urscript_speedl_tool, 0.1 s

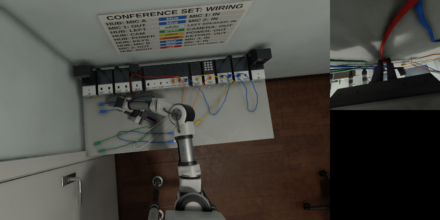R -71 1303 115, 70 64 -31, 41 -1 91, 10. Base. Camera 1319, 0 99 13, 100 0 0

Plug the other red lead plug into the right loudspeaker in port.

speedl(in_tool([-0.097, 0.053, -0.005, -0.10, 0.19, 0.18]), a=5)
rq_move(254)
set_base([0.000, 0.000, 0.00])
